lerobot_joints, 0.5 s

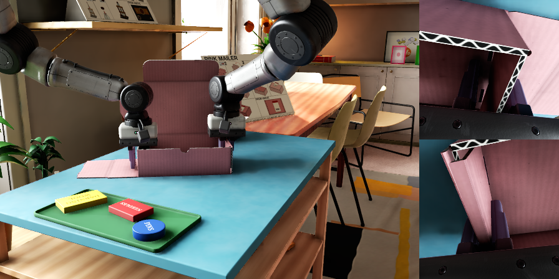R joints 12 39 -53 90 35 -69 24, 352 -268 35, 0 0 -100, -31 95 0, 9. L joints 27 6 -90 78 28 -73 98, 272 -52 18, 0 0 -100, -30 95 0, 25. Torso joints 553. Base. Camera -698 -441 341, 95 20 -25, 20 -98 0
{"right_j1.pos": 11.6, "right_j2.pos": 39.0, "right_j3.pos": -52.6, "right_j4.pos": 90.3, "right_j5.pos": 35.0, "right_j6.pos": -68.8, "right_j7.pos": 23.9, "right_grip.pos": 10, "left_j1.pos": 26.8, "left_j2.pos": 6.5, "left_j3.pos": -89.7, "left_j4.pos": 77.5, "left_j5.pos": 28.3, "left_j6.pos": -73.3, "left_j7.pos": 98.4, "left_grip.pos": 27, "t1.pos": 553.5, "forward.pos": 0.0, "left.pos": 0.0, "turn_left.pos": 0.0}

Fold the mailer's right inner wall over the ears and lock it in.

{"right_j1.pos": 11.7, "right_j2.pos": 39.0, "right_j3.pos": -52.6, "right_j4.pos": 90.3, "right_j5.pos": 34.9, "right_j6.pos": -68.8, "right_j7.pos": 24.0, "right_grip.pos": 0, "left_j1.pos": 26.8, "left_j2.pos": 6.5, "left_j3.pos": -89.6, "left_j4.pos": 76.2, "left_j5.pos": 28.1, "left_j6.pos": -72.0, "left_j7.pos": 97.8, "left_grip.pos": 18, "t1.pos": 552.9, "forward.pos": 0.0, "left.pos": 0.0, "turn_left.pos": 0.0}
